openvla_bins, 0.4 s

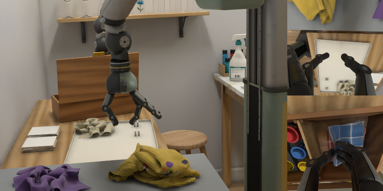R -169 -1 2065, 4 98 22, 93 -12 34, 0, tips 0 -8 144, 23 10 147, 0 9 146, -23 10 147. L -59 72 1351, 5 98 21, -100 6 -3, 31, tips 0 25 145, 23 -103 129, 0 -23 146, -23 -102 130. Base. Camera 511, -5 -98 -22

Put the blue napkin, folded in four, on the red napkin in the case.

124 140 129 128 128 128 0 128 128 128 128 128 128 128 128 128 128 128 128 128 128 128 128 128 128 62 128 128 128 128 128 128 128 128 128 128 128 128 128 128 128
